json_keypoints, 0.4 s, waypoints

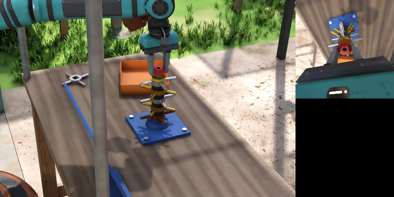R 682 -284 218, 0 0 -100, -100 2 0, 38. Camera 102 -1528 951, 34 78 -52, 92 -40 1
{"arm": {"points": [682.7, -284.2, 337.7, 711.5, -284.7, 217.7, 653.5, -283.6, 217.8]}}

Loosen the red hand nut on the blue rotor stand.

{"arm": {"points": [682.2, -284.7, 338.4, 707.0, -261.0, 218.4, 656.7, -308.4, 218.5]}}
